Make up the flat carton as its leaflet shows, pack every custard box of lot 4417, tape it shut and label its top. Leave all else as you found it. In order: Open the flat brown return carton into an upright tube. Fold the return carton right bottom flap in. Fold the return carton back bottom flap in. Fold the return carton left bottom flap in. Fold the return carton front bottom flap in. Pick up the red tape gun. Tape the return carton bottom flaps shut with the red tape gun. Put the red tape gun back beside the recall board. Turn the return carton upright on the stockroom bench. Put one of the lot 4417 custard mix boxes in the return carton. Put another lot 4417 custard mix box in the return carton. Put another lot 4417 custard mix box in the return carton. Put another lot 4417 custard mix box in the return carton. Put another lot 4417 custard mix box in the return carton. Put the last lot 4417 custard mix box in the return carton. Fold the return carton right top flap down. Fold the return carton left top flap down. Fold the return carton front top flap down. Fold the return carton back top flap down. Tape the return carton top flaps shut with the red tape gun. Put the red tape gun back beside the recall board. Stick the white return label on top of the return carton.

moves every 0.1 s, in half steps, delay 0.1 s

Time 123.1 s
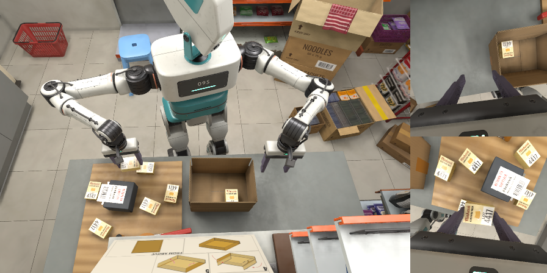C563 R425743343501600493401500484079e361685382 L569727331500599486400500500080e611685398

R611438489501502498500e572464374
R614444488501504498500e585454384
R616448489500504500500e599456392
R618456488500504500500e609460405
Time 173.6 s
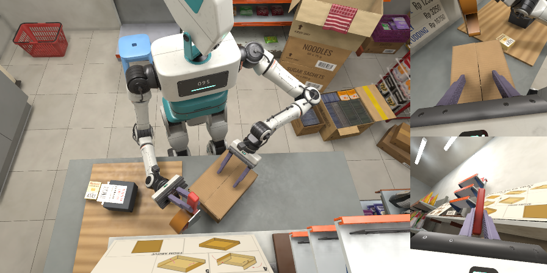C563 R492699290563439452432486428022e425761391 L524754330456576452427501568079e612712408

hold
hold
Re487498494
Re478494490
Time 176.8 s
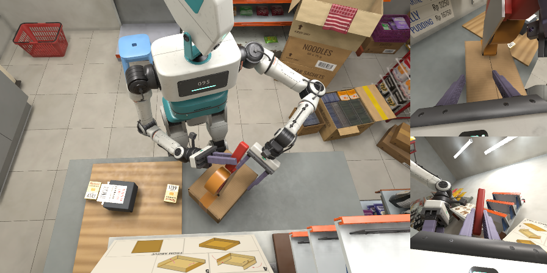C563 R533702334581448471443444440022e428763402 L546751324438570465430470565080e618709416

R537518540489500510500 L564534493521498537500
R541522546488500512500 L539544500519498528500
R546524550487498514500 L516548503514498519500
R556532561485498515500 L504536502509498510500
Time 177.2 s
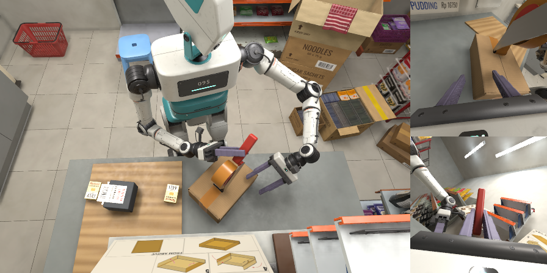C563 R541705343585454476449434446022e427763401 L554759324426561472437450559080e615715417

R570540576479500519500e505500489
R569542573480500520500e500498476
R556540561484498517500e499496467
R552536555485498515500e492484429
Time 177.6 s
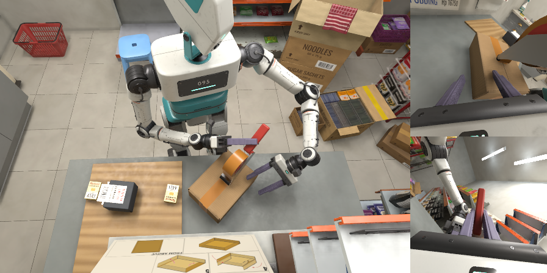C563 R555714359592464483460418459022e427762395 L554760324424559473438447558081e615716417

R552530555488498512500e497466385
R552524555492498509500e519464401
R552522557494498508500e539480449
R551514559498498506500e550496485
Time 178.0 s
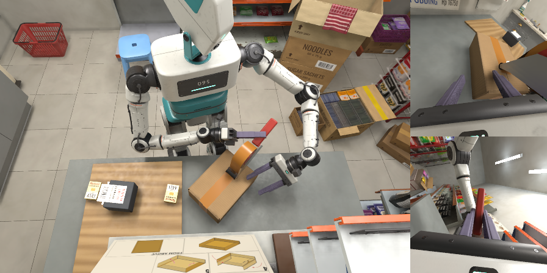C563 R567721370595472487469410468022e429754373 L554760324424559473438447558081e615716417

R549508554499500502500e553496488
R543502547e551500503
R535498539
R525496528
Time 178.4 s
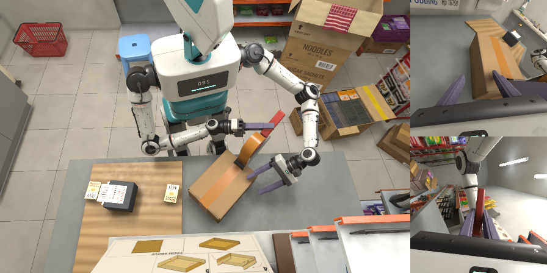C563 R577722382596474487471409470022e440753371 L554760324424559473438447558081e615716417

R519494521
R519492521
R518496519e523496501
R517504516497500501500e520490489
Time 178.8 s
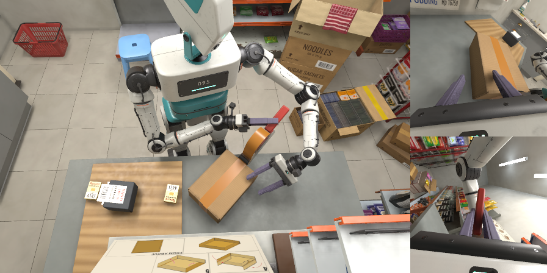C563 R581722386595473486470411467022e445754374 L554760324424559473438447558081e615716417

R512516512494500504500e513492490
R505526504e498500499
R494526493497500503500e487502499
R486518481496500505500e479498489
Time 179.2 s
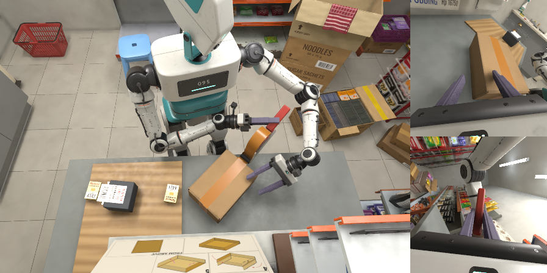C563 R582726387596474487471410469022e446754374 L554760324424559473438447558081e615716417

R485514480e479498489
R491526485496500500500e483502499
R491538485497502501500e486502503
R490534483500502500500e487498494 L503514503
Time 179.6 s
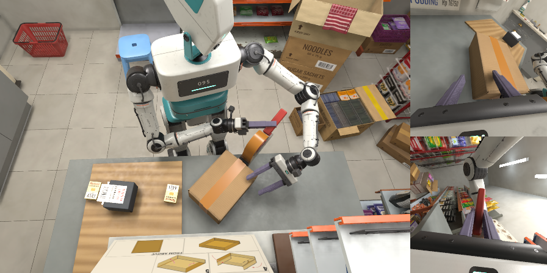C563 R579731385595473488470411467022e442754375 L553760324424559473438447558081e615716417

R490520472506502501500e490498493 L503514503502500496500
R495500456517502501500e489500495 L500518504506500502500
R496482444527504503500e492500499 L500520504508502506500
R497472437529504504500 L500520504513502506500
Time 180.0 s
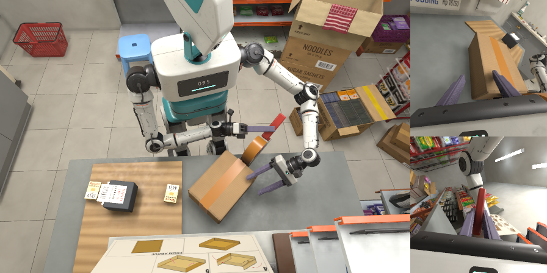C563 R578731378594472482467419452022e441755375 L553760324421556475441442556081e614717416

R497468436530504502500 L500520504513502506500
R496468433530506500500 L500520504512502507500
R495470437529508497500 L500520504510500507500
R495476441527508499500 L500518504507500503500
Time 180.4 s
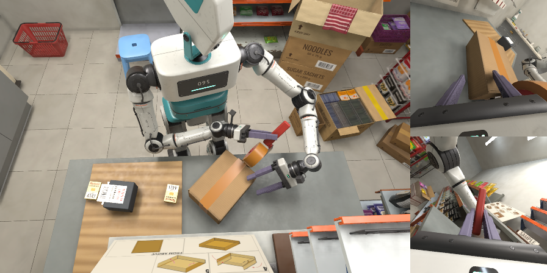C563 R577724365592476470462435434023e442754374 L553761325416550480447432551081e611719413

R494480449521506496500 L500516504505500498500
R489484456516508494500
R488492468509506495500
R491500481
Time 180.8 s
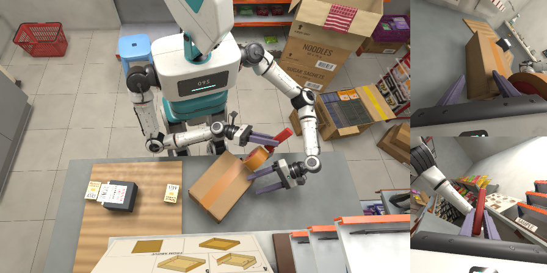C563 R576719358590475464456449426023e443754375 L553762325415549481448429549081e611720412

R503506508491502505500 L512496498
R521510546479498508500 L530462491499502493500
R530502572470494509500 L547432483494502489500
R525486574468494508500e523496501 L554422482491504481500
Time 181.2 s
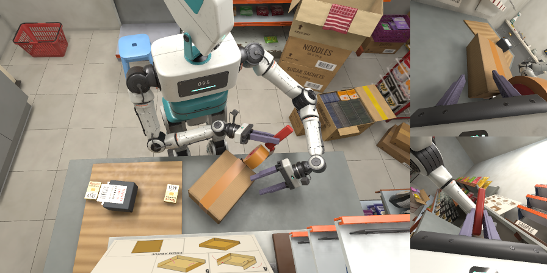C563 R579720366591474468459439433022e446754375 L559754323417552481446432550080e612715411

R516480564468494508500e519492491 L556426481490506478500
R510474557468494508500e518482473 L556428481488506477500
R506472546468494508500e516472459 L556430481488504477500
R501472538467494510500e510462446 L556430481488504477500
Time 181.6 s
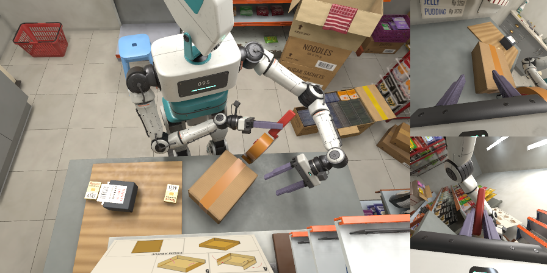C563 R582715378594473478465423447022e449751371 L571738318426564478438447558080e614704407

R483474519467494510500e496444420 L544446484490502483500
R459476489467496512500e472422394 L518474493
R458482475474498510500e466426411
R479490484e482458455
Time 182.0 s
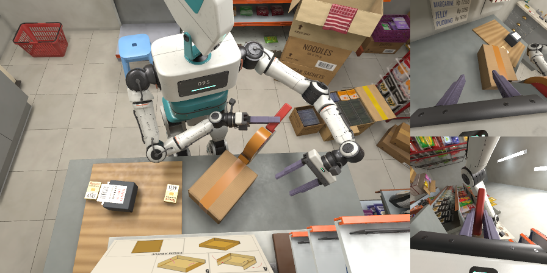C563 R576710378596476486473410465022e445738354 L577731316431568476434455560080e615699406

R495496496496500500500e497488488
Re501498498
L500500500
R480498485504502506500e485470474 L500500500500502500460
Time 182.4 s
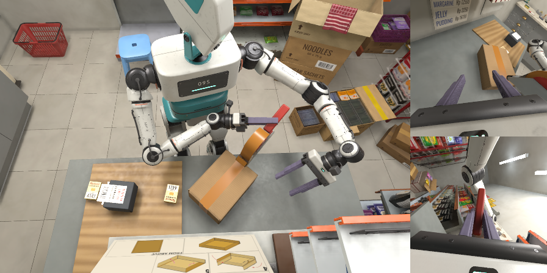C563 R575710378596476486472410466022e444737352 L577731316431568476435455560080e615699406

R447500455513504516500e456422435 L500502500500502500460
R425504432517504525500e432382416 L498500499500500500460
R419510426519504526500e421366426 L498500499500498500460
R419516426517506525500e416364448 L502498501500500500460
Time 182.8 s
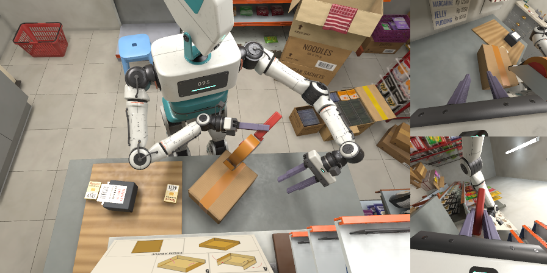C563 R560711366598492481484413454022e431716338 L577731316431568476435455561040e615699405

R420520424517506525500e407378473 L501500503500500500460
R420526422517506525500e405386492
R422530423518506523500e411384505
R422532425518506523500e418388519 Le500500500
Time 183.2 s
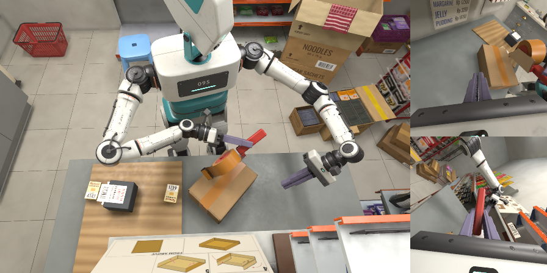C563 R543717349597512477496419441022e410692336 L577731316431568476435455561000e615699406

R422534425516506522500e426398529 L500500500
R423536425516506522500e435412535
R423538425516506522500e447426538
R425540426515504522500e458438536
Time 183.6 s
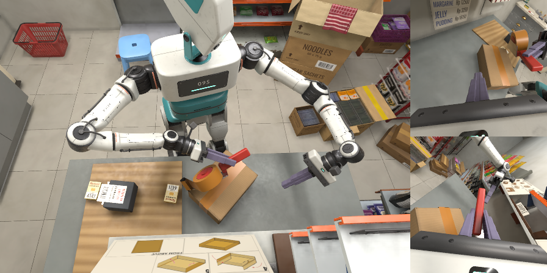C563 R525725333593530477505429430022e395674344 L577731316431568476435455561000e615699405

R425542426515504522500e466452533
R425544426515506522500e475466528 L489500506500500496500
R427546427515506522500e478484521 L467498516496500489500
R428546430515504522500e480502515 L452498525493500486500
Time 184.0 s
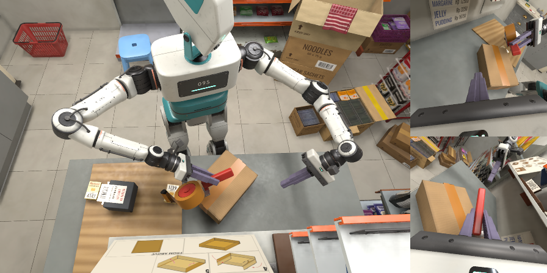C563 R509735317586546479512440421022e386669351 L573731318433570475433458561000e616699408

R430546430513504521500e480520511 L449496528494502484500
R418558419516506524500e478534510 L451496527496502485500
R419554419515506522500e485544504 L450496524495500487500
R431550429514506519500e497538497 L449496526495500487500
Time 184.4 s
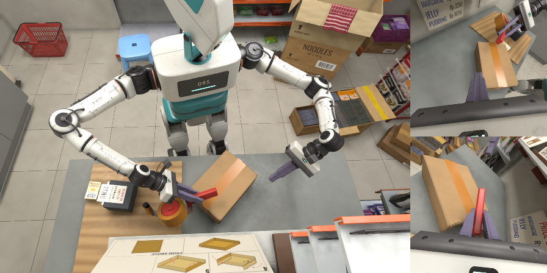C563 R491747300578561484517454413022e382678353 L561730325443577472429470563000e619698413

R433550429511506520500e513526486 L451496529494502484500
R431550429511504520500e521514481 L449498526494502484500
R431548427512504518500 L449498526495502487500
R439550430514504517500 L449496526495502487500
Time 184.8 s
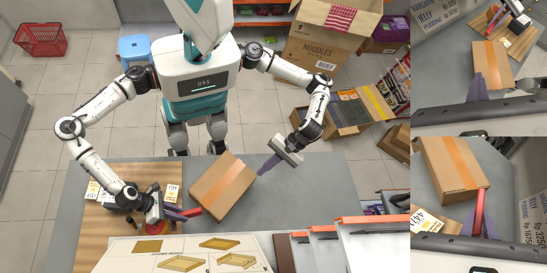C563 R477757286570570488520465408022e385683349 L551730330451581469427480565000e619697414

R448552438516504518500 L449494526495502487500
R464552452521504518500 L449496526496500485500
R483550469527502514500e576548461 L449496526494500484500e493482475
R496544485524502510500e569554467 L449496526493502486500
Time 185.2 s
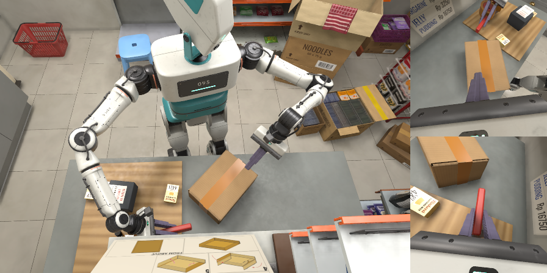C563 R470768276563578502521485403022e399691341 L540728336461585465425492566000e618694410

R498538495515502506500e547538481 L449496526495502487500
R499524497505502504500e524518489 L462496523496502489500
Re509506495 L483498510
hold
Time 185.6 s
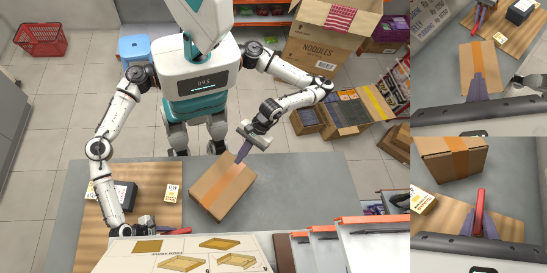C563 R469774276561579507521493402022e406697338 L532728340467586462425500567000e615691404

L500500500
hold
hold
R501500498501500498523
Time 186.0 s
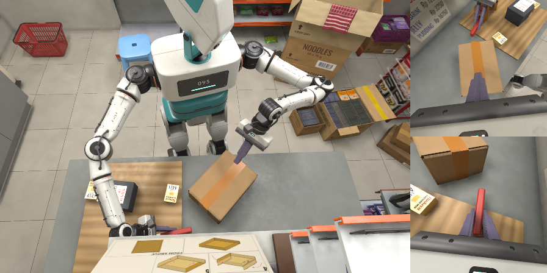C563 R469774276561579507521493402022e405697338 L532728340466586463426500567000e615691404

hold
R500502500
hold
hold
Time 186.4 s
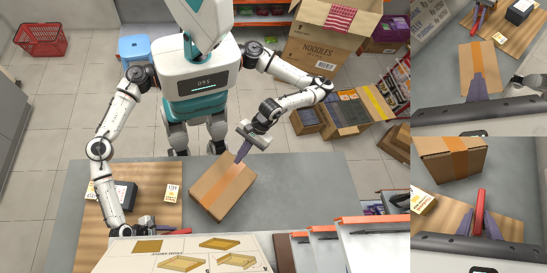C563 R470774276561579507521493402045e406697338 L532728340466586463426500567000e615691404

hold
hold
Re493516506
R500500500e492528508
